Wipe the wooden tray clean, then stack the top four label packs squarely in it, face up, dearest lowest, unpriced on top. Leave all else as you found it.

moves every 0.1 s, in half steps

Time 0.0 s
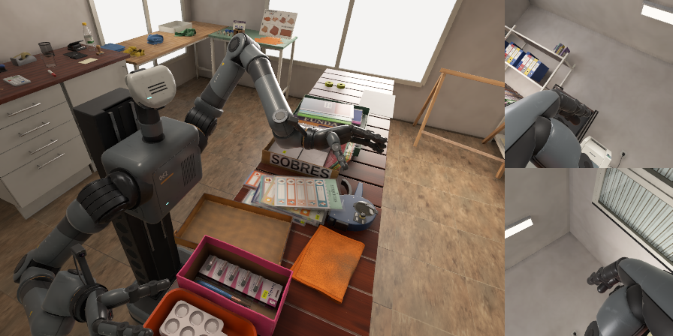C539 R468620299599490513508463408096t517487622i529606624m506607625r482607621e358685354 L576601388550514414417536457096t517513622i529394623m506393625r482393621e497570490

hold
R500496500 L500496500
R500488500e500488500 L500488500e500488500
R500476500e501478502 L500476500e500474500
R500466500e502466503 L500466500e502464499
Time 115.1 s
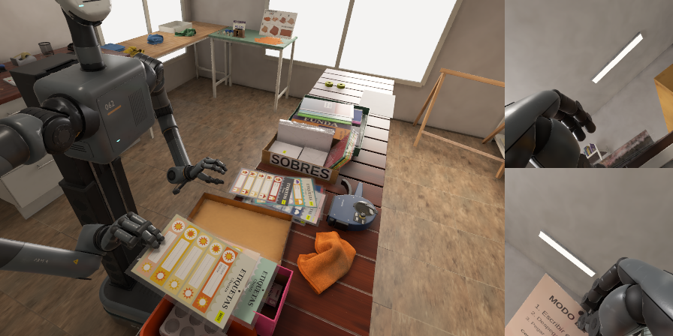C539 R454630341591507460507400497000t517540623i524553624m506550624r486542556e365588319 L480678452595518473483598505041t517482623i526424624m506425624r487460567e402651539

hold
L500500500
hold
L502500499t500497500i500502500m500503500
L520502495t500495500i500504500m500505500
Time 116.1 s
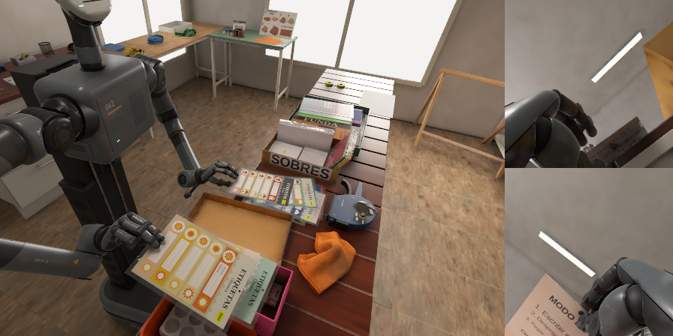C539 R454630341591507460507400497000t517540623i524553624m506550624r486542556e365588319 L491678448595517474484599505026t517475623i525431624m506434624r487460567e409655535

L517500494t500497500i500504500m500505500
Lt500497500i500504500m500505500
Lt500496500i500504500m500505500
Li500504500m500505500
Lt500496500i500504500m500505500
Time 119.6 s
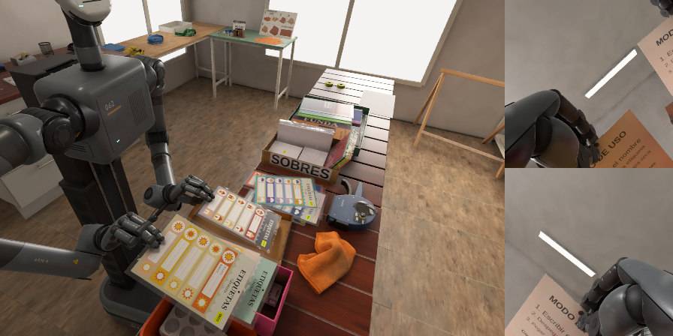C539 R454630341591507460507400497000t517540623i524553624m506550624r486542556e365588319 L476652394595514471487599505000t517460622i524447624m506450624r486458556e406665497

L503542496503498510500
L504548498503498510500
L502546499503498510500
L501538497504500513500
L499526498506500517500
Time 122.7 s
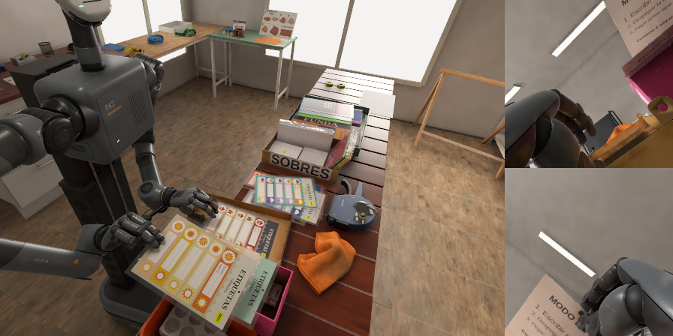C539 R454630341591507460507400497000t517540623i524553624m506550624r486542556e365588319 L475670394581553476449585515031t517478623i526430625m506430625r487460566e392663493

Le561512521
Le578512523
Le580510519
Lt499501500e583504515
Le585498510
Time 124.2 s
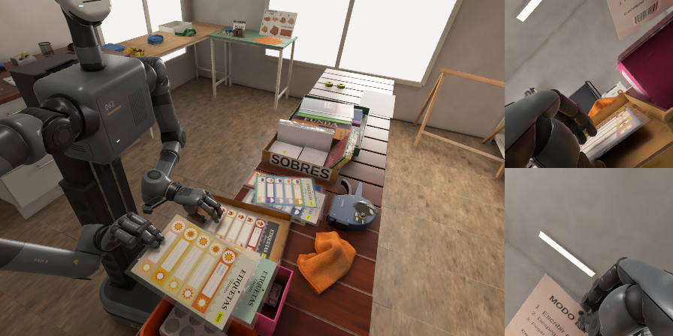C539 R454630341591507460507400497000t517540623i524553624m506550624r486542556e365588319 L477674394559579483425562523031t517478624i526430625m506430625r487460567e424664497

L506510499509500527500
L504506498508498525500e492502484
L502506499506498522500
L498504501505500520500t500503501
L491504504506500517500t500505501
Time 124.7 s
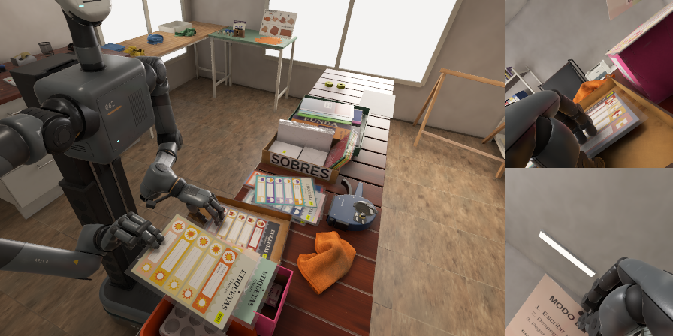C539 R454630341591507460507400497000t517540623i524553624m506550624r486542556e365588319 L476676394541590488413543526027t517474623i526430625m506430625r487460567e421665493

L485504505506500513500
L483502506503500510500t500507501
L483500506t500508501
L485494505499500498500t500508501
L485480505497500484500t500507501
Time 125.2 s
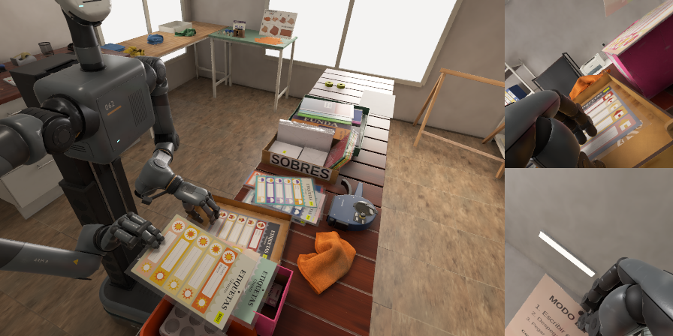C539 R454630341591507460507400497000t517540623i524553624m506550624r486542556e365588319 L472675395538592489412539526033t517480624i526430625m506430625r487460567e418665492

L485464505493500472500
L487450504491500467500t500498500
L496444511490502469500t500495500
L518444529493506481500
L539450548497508493500
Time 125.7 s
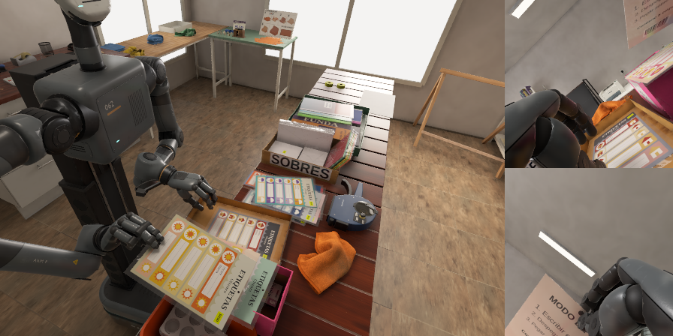C539 R454630341592507460506400497000t517540623i524553624m506550624r486542556e365588319 L473661399557580482424560525031t517477624i526430625m506430625r487460567e421665499

Ri498482490m500485490 L548454557499510498500
L548456559499510498500
L552460562499510498500
R502502508 L554468561499508498500
R513504531500498500500 L558478561
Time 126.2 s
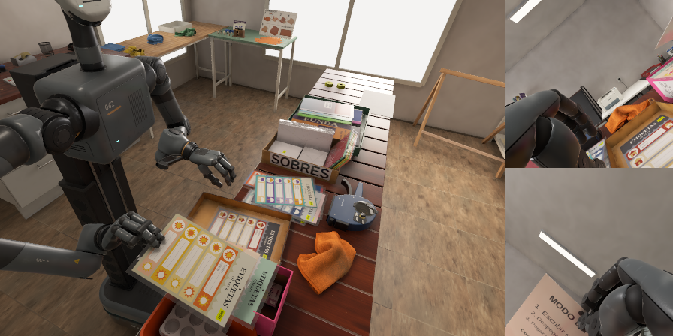C539 R454630342592507460507400497000t517540623i524552624m506550624r486542556e365589318 L487651415556579476427561531030t517477624i526430625m506430625r487460567e426661515

R523506553500494500500 L563486561499500498500
R525508561500494500500e513554498 L569492564
R526508563500494500500 L572494565501500497500
R526508563498494501500 L572496565
R526510563498494501500 L571496568499500498500e509466556
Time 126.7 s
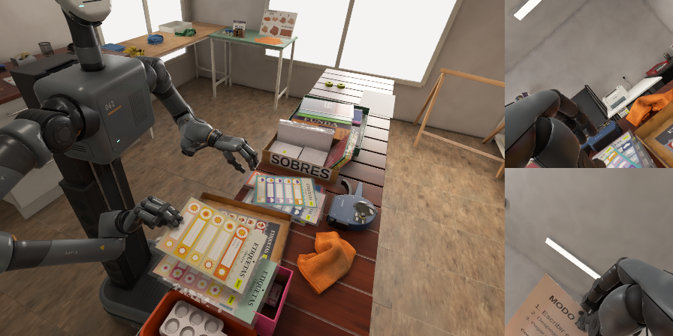C539 R461632359593507465507400498000t517540623i524552624m506550624r486542556e368604319 L506649433557578476428562531030t517477624i526430625m506430625r487460567e429655530

R523510562500492500500 L570494566e508464554
R523508562500492500500 L570494566499498498500e507464548
R525508561501494502500 L572496565e507466541
R523506553501494502500 L572498565499500498500e506466539
R513504531500496500500 L572496565e506468535
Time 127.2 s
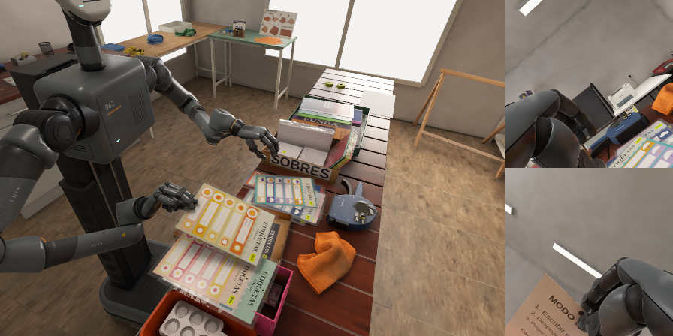C539 R467634374595507470507400498000t517540623i524552624m506550624r486542556e373620322 L525648451558577475429563531030t517477624i526430625m506430625r487460567e431645543

L562496559501500497500e507472528
L534496533501498497500e504486513
L510498511499498498500e500496504
Le497502499
hold
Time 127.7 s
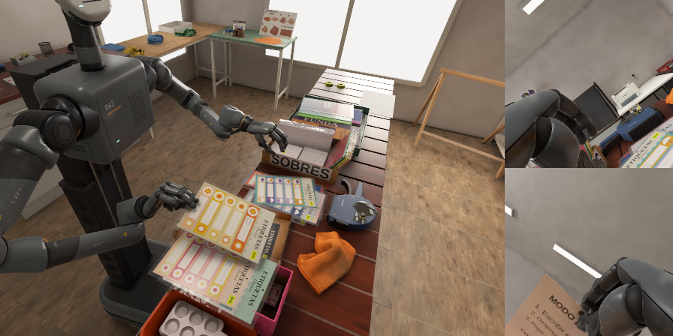C539 R467634375595507470507400498000t517540623i524552624m506550624r486542556e374621323 L531647457559577475430564530030t517477624i526430625m506430625r487460567e432641547

R505500511
R522502545
R534506575
R537510582
R533520568501498502500
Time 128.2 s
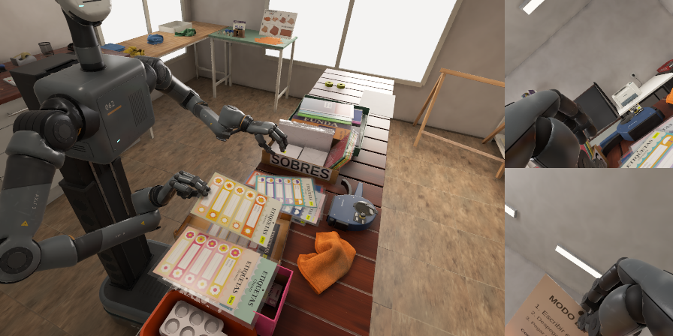C539 R474636389595507470507400498000t517540623i524552624m506550624r486542556e380634330 L531647457559577475429564530030t517477624i526430625m506430625r487460567e432641547

R521536548503498505500
R510550526502498508500
R503562510503498510500
R501566502503498512500
R500562500503498512500e500508509
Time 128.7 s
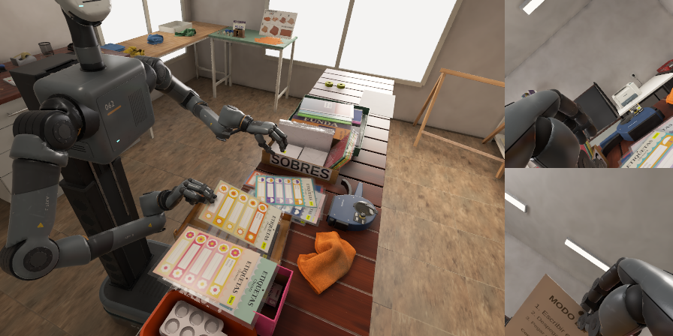C539 R476651395595515471515401496000t517540623i524552624m506550624r486542556e383643337 L531647457559577475430564530030t517477624i526430625m506430625r487460567e432641547

R500558500504500513500e499508507 L500500500
R500548500505500515500
R500540500506500517500
R497530499506500522500
R496522500507500523500
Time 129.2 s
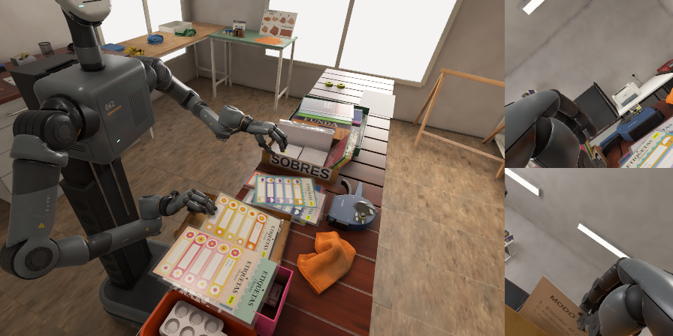C539 R476663395591532472530405491000t517539623i524552623m506550624r486542556e381644338 L531647457559577475430564530030t517477624i526430625m506430625r487460567e432641547

R496516502508500525500
R496514502509500527500i499484492
R496512502509500527500
R498510501509500522500
R498506501504500513500t504529486i499486493
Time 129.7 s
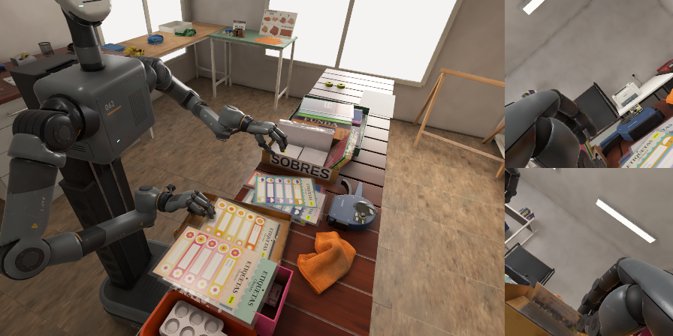C539 R475667395582552475550415485000t516537624i524550622m506550624r486542556e377643337 L531647457559577475430564530030t517477624i526430625m506430625r487460567e432641547

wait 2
Rt504528488i499489495m500485492
Rt502513496i500495498m500493497
Rt500499500i500500499m500500499
Ri500501500m500501500
Rt500499500i500502500m500502500
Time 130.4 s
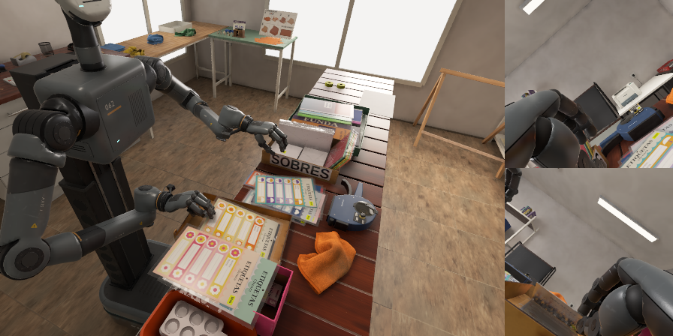C539 R475667395581553475550415485000t516535624i524551623m506551624r486542556e377643337 L531647457559577475430564530030t517477624i526430625m506430625r487460567e432641547

Rt500499499i500502500m500503500
Rt500497499i500504500m500504500
Rt500491499i501512501m500513500r500499504
Rt500488500i501516502m500516501r500498506
Rr500497507
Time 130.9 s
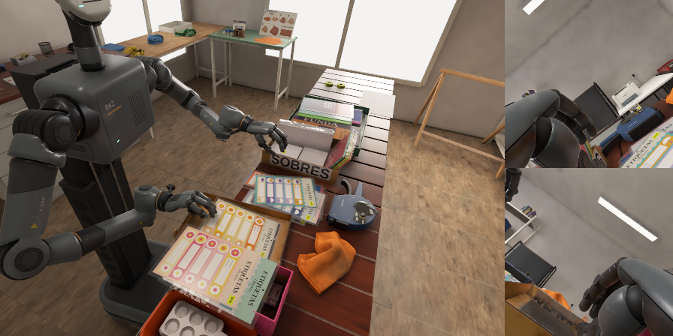C539 R475667395581553475551415485019t516527623i525562624m506563624r487541560e377643337 L531647457559577475430564530030t517477624i526430625m506430625r487460567e432641547

Rt500495501i501508501r500499506
Rr500500504
Rr500501503
hold
Rr500500501
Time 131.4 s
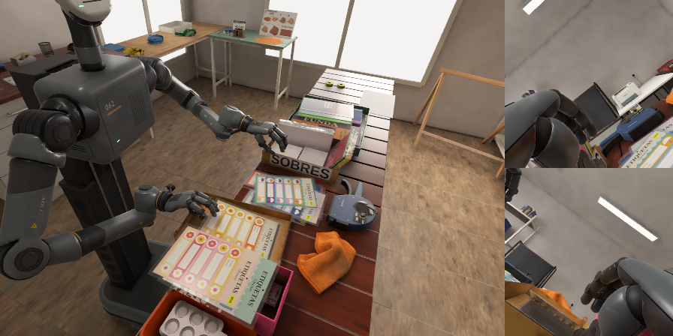C539 R475667395581553475551415485031t516522624i526570625m506570625r487541566e377643337 L531647457559577475430564530030t517477624i526430625m506430625r487460567e432641547

R504500498503500507500
R505500497507500519500
R505502497509500527500e499492494
R504506500509500529500
R506510499509500529500
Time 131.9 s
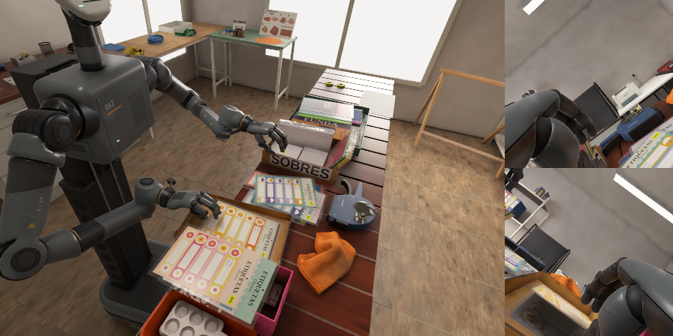C539 R476669395568570479567428479031t516522624i526570625m506570625r487540567e377642336 L531647457559577475430564530030t517477624i526430625m506430625r487460567e432641547

R506512499509500529500
R506512499509500527500
R506510499508500525500
R505508497508500525500
R504506498507500523500e516498497
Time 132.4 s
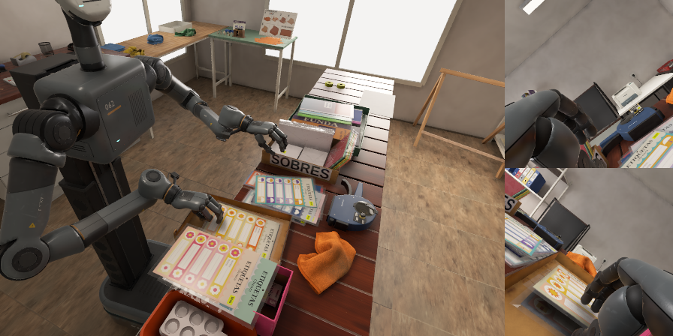C539 R477673394549586485582449475031t516522624i526570625m506570625r487540567e378642336 L531647457559577475430564530030t517477624i526430625m506430625r487460567e432641547

R500502500506500522500
R495500503507500519500
R488500503505500515500
R483502506503500512500
R483500506
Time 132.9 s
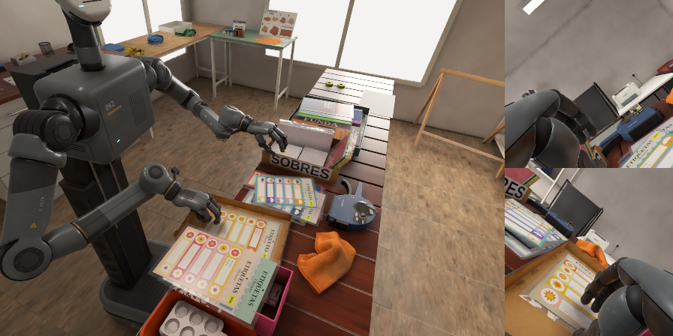C539 R474673395536593490589463473031t516522624i526570625m506570625r487540567e379642336 L531647457559577475430564530030t517477624i526430625m506430625r487460567e432641547

R485496505t501501500
R486484502496500491500
R487470504492500479500
R487456504490500469500
R488446503490500465500e490490494
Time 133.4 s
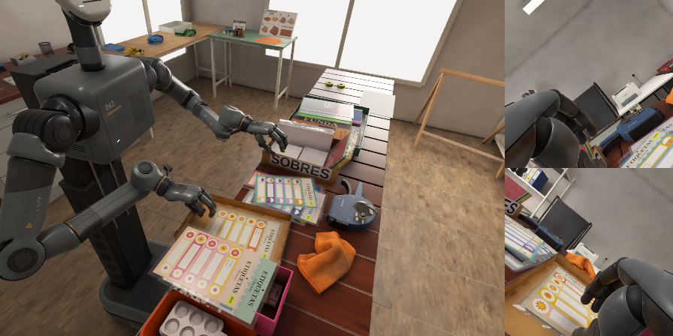C539 R471665396551585484581447475031t517523624i526570625m506570625r487540567e376642336 L531647457559577475430564530030t517477624i526430625m506430625r487460567e432641547

R483454502490502465500
R475468499488502466500
R467478500488502466500
R462480499488504466500
R459482493489504468500
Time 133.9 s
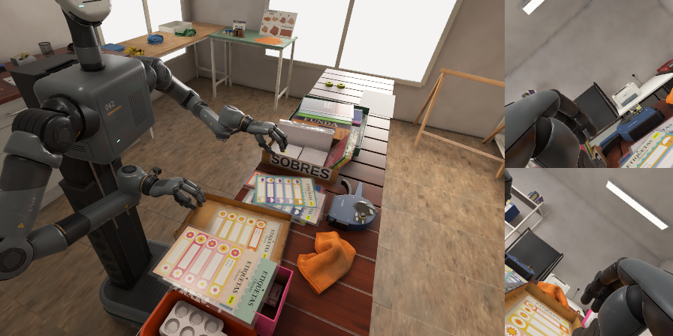C539 R464656396574562475559422480031t517523624i526570625m506570625r487540567e370639335 L531647457559577475430564530030t517477624i526430625m506430625r487460567e432641547

R462484485489504468500
R463490474490504469500e487472482
R464496462490504474500
R463500447491504478500
R458504431493504481500
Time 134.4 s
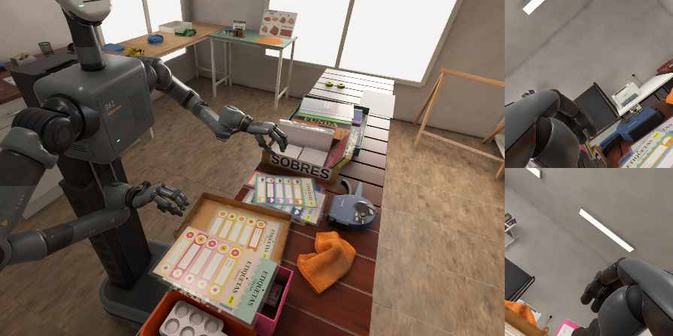C539 R454654385586540468537408486031t517523624i526570625m506570625r487540567e365631330 L531647457559577475430564530030t517477624i526430625m506430625r487460567e432641547

R455504422491506482500
R455506415491506482500
R457506416493506481500
R462508421493506481500
R482508435491506482500e505480491
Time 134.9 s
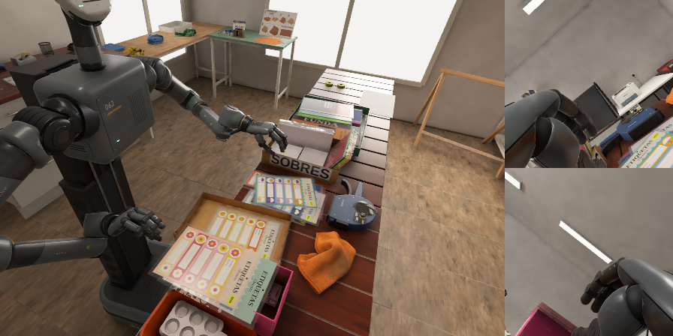C539 R443655364590522463521403492031t517523624i526570625m506570625r487540567e360615323 L531647457559577475430564530030t517477624i526430625m506430625r487460567e432641547

R508510456491504482500
R516508477494504487500
R510504493
hold
R498500501500500500500
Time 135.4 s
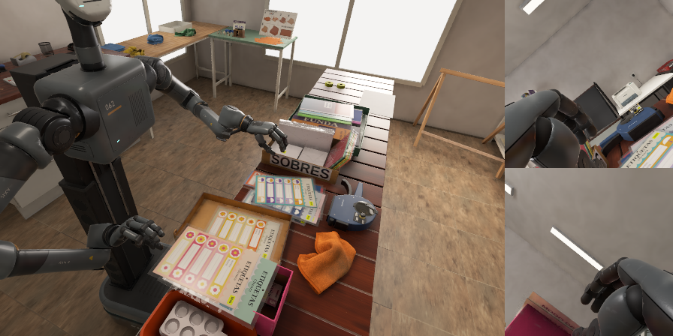C539 R445656360591514461513401495031t517523624i526570625m506570625r487540567e362616323 L531647457559577475430564530030t517477624i526430625m506430625r487460567e432641547

hold
Rt500503500i500499500m500499500
R514500493501500502500t500507500i500495500m500495500
R531500485502498504500
R539500484503498505500t500506500i500495500m500495500
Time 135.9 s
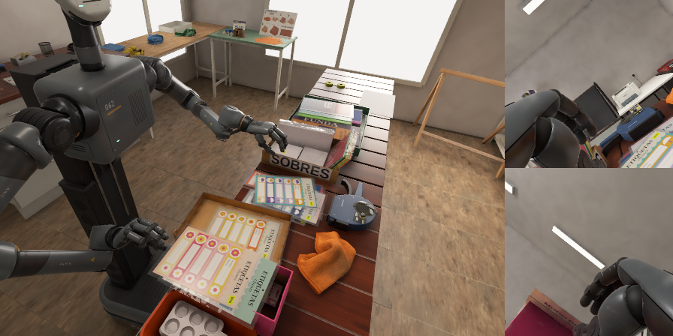C539 R449656358591516462515401494020t517529624i525566625m506566625r487540567e363616323 L531647457559577475430564530030t517477624i526430625m506430625r487460567e432641547

R537500484502498504500t500506500i500495500m500495500
R531500485t500506500i500495500m500495500
R527500487t500506500i500495500m500495500
R521498492t500506500i499495500m500494500
Rt500506500i500495500m500494500
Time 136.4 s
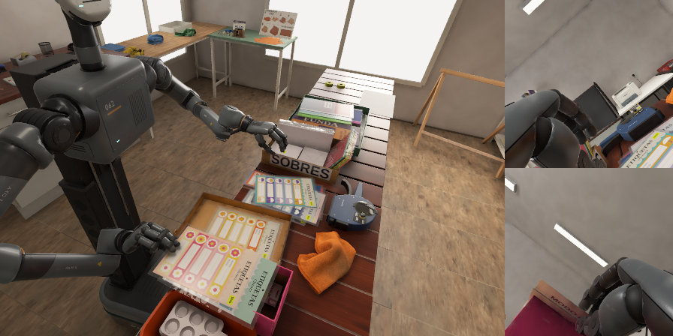C539 R456656355591517462516402493005t517537624i525559625m506558625r487540567e366616322 L531647457559577475430564530030t517477624i526430625m506430625r487460567e432641547

Rt500506500i499494500m500494500
Ri499494500m500494500
Rt500504499i500498500m500498499
Rt502517493i499493496m500493495r500500498
Rt504529486i499488494m500488492r500500497
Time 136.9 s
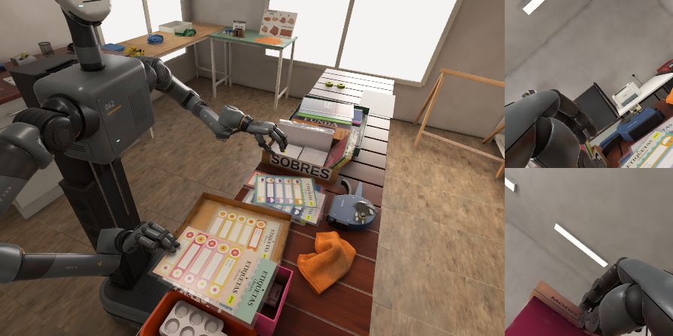C539 R456656355591517462516402494000t517541624i524555625m506555625r487540566e366616322 L531647457559577475430564530030t517477624i526430625m506430625r487460567e432641547

Rt505533482i499484492m500484490
R498492501t505531483m500484491r500500497
R496480502r500500497
R495468503499500498500t505531484
R493464503i499484493r500500497
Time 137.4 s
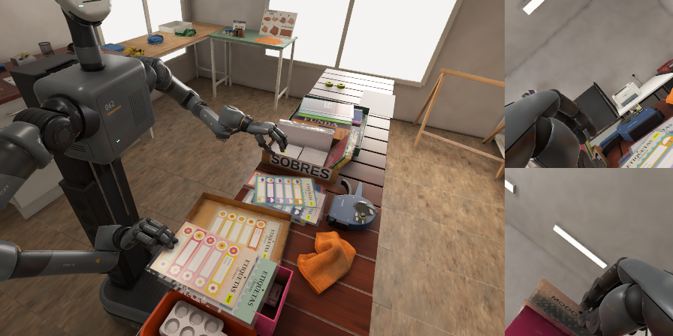C539 R455651355591516462515401494000t517542623i524555624m506554624r487540561e365613321 L531647457559577475430564530030t517477624i526430625m506430625r487460567e432641547

R493456503497500495500
R493446503497500490500
R497442508497500488500r500501497
R503444516495500489500
R517458534497498493500
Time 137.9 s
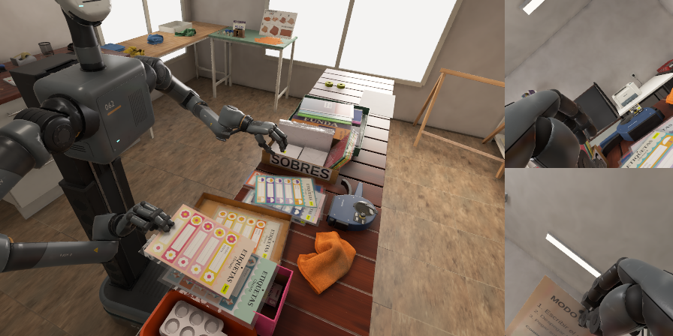C539 R455637358592508462508400497000t517543623i524555625m506554624r487541557e365606320 L531647457559577475430564530030t517477624i526430625m506430625r487460567e432641547

R531476554498496496500
R542490569500494500500i499482492r500501499e528562511
R548498577501494502500e536572516
R550500580501492502500
R550502580500492500500
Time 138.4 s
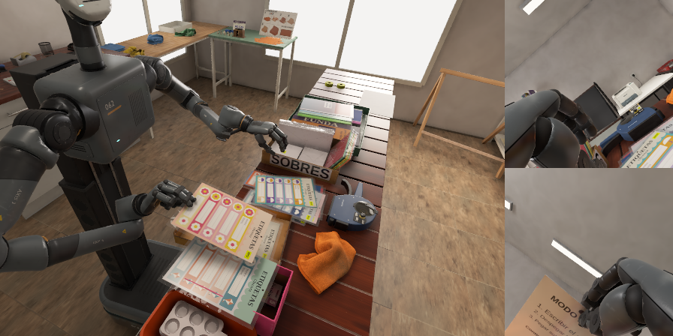C539 R466635377594508466508400497000t517543623i524555625m506554624r486542556e372623324 L531647457559577475430564530030t517477624i526430625m506430625r487460567e432641547

R546506578500492500500
R543512570501494502500
R533526555502494504500
R524540540501496506500
R515552526502498508500
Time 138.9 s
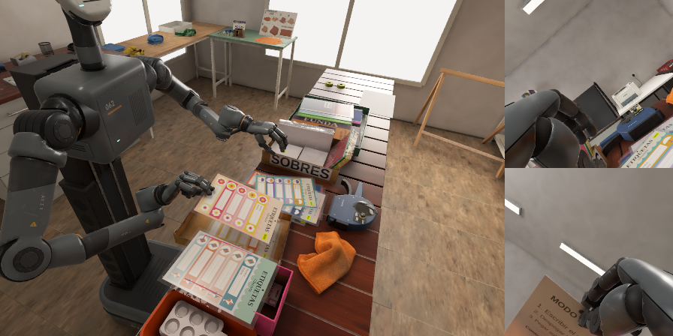C539 R476641393595511470511401497000t517543623i524555625m506554624r486542556e382639333 L531647457559577475429564530030t517477624i526430625m506430625r487460567e432641547

R510556520502500508500
R503542512
R500518504
R500504500
R500500500501498502500
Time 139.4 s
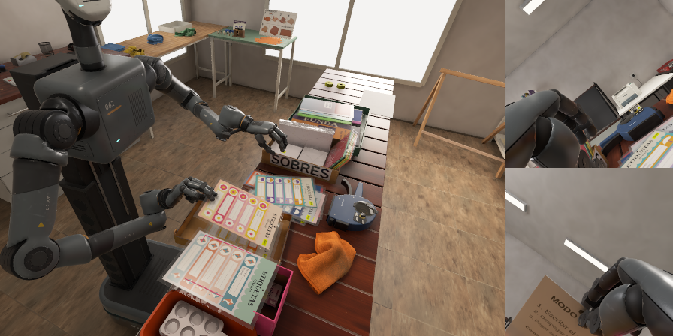C539 R476649395594514470513401496000t517543623i524555625m506554624r486542556e383643337 L531647457559577475430564530030t517477624i526430625m506430625r487460567e432641547

hold
R500500500
R500514500502500504500
R500534500503500507500e502504504
R498546501503498510500e502506504
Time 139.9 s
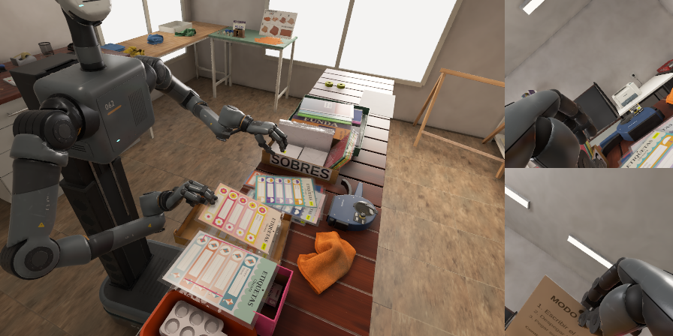C539 R476653395594518471517402495000t517543623i524555625m506554624r486542556e382643337 L531647457559577475430564530030t517477624i526430625m506430625r487460567e432641547

R498548501503498510500e498506505
R498540501504498513500
R498528501505498515500t505529485i499482491m500485492
R496522502507500519500
R498518501506500522500
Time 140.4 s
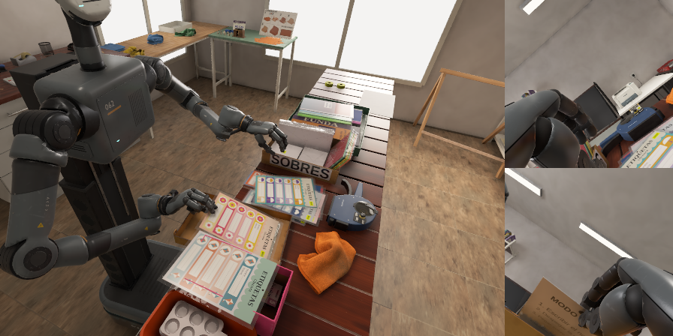C539 R476663395591533473531406490000t517543623i524555624m506554624r486542556e381644338 L531647457559577475430564530030t517477624i526430625m506430625r487460567e432641547

R498514501507500523500
R497512499507500523500
R496510502507500523500
R496510502508500521500
R498506501505500515500
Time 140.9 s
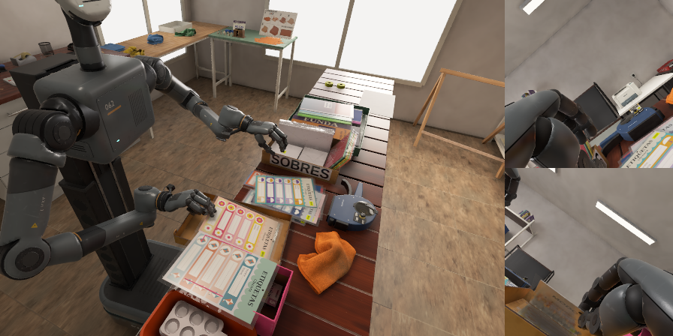C539 R475666396582551476549414485000t516541623i524554624m506555624r486542556e377643337 L531647457559577475430564530030t517477624i526430625m506430625r487460567e432641547

Rt506531484i499484493
R500502500502500504500
hold
Rt505529486i499485493m500486493
Rt502514495i499493497m500493497
Rt500499500i500501500m500501500
hold
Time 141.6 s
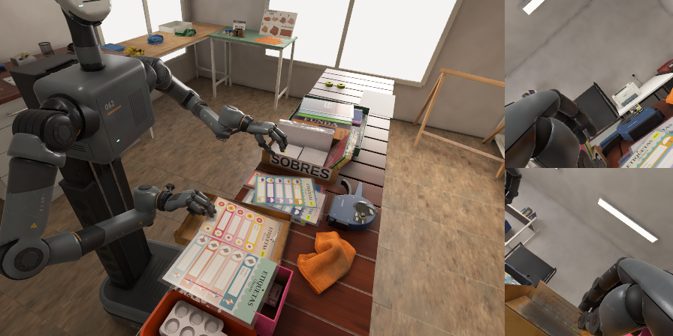C539 R475667396582553476550415485000t517540624i524555624m506555624r486542556e377643337 L531647457559577475430564530030t517477624i526430625m506430625r487460567e432641547

Rt500499500i500502500m500502500
Rt500499500i500502500m500502500
Rt500497499i500504500m500504500
Rt500489499i501510500m500510500r500499504
Rt500485499i501514500m500513500r500498506
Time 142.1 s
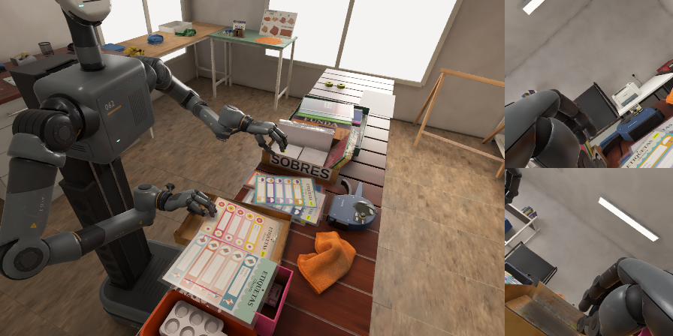C539 R475667396581553476551415485008t516535623i525560624m506560624r487542557e377643337 L531647457559577475430564530030t517477624i526430625m506430625r487460567e432641547

Rt500488500i501510500m500510500r500498508
hold
Rr500500504
hold
R502500499502500508500r500500502
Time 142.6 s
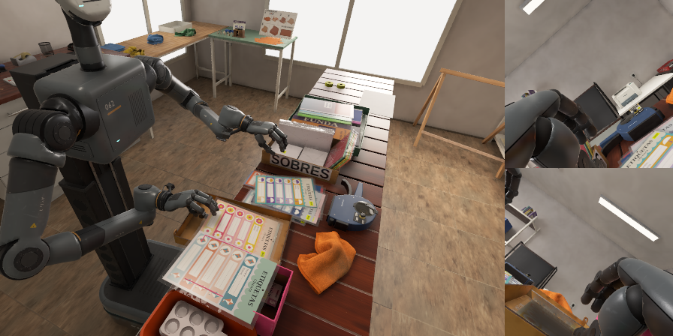C539 R475667396581553476551415485030t516523623i526570624m506570624r487540566e377643337 L531647457559577475430564530030t517477624i526430625m506430625r487460567e432641547

R505500497505500520500
R506502499509500527500
R506508499509500529500e502496495
R506510499509500529500e506496495
R507512497509500527500
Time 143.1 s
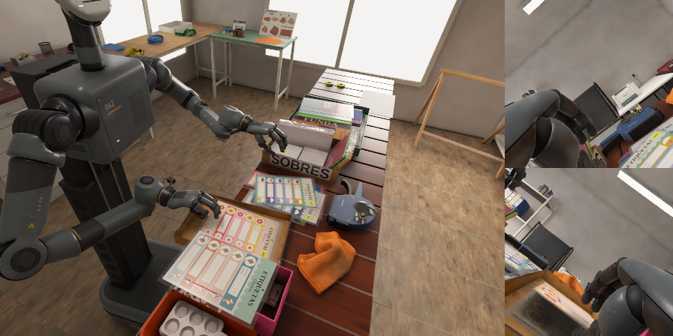C539 R476669395567572480569431480030t516523623i526570624m506570624r487540567e377642336 L531647457559577475430564530030t517477624i526430625m506430625r487460567e432641547

R507512497509500527500
R506510499509500527500
R506508499508500525500
R504506500507500523500
R500502500506500522500
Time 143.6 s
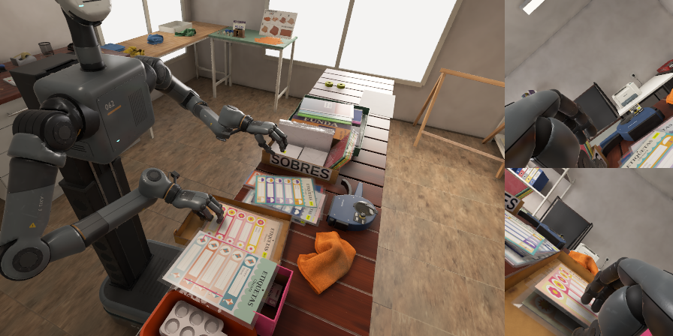C539 R477673395547587486584451475030t516523623i526570624m506570624r487540567e379642336 L531647457559577475430564530030t517477624i526430625m506430625r487460567e432641547

R495500503504500518500
R488500503504500513500
R485500505503500512500
R485500505502500508500
R487496504
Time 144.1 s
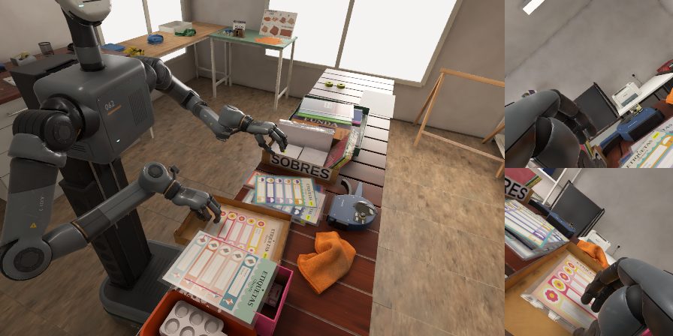C539 R474673396536593489589463474030t516523623i526570624m506570624r487540567e379643336 L531647457559577475430564530030t517477624i526430625m506430625r487460567e432641547

R487486504497500490500e491496495
R485472505493500477500e486494494
R485456505490500469500e484492494
R488444503491500467500e487492495
R486446494490502465500e483488493
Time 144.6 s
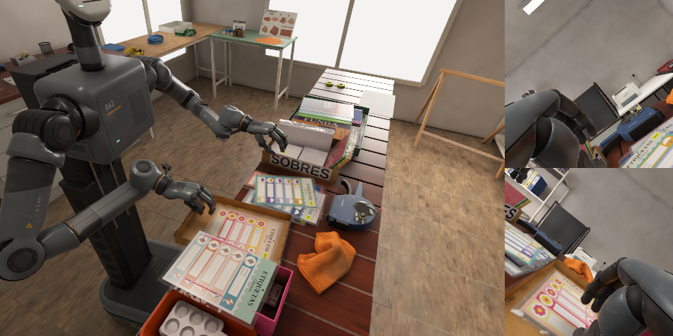C539 R471663397554583484580444477030t516523623i526570624m506570624r487540567e376641335 L531647457559577475430564530030t517477624i526430625m506430625r487460567e432641547

R481454483487506464500e477484489
R474464468487508464500e472472483
R467474454487508464500e468458475
R459488438487508464500e462442467
R454500422485508465500e464430466
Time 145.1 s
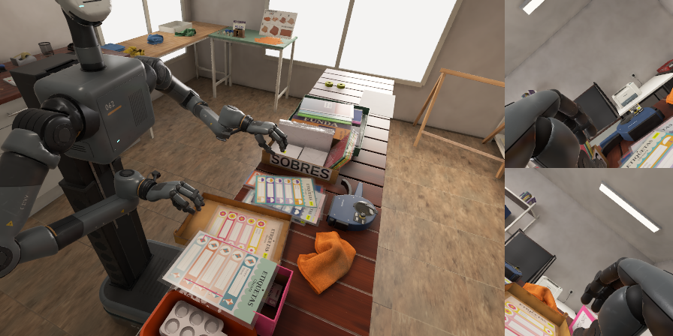C539 R464653387576559472555419480030t516523623i526570624m506570624r487540567e368631329 L531647457559577475430564530030t517477624i526430625m506430625r487460567e432641547

R450508415486508467500e470430470
R451510413486508467500
R452510410485508465500
R457510412485508465500
R477512429487506469500
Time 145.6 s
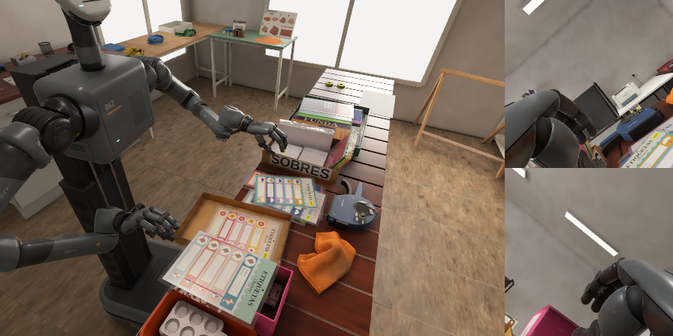C539 R452655364588528462526404489030t516523623i526570624m506570624r487540567e361616324 L531647457559577475430564530030t517477624i526430625m506430625r487460567e432641547

R504512449488504475500
R513508472492502484500
R508504489
hold
hold
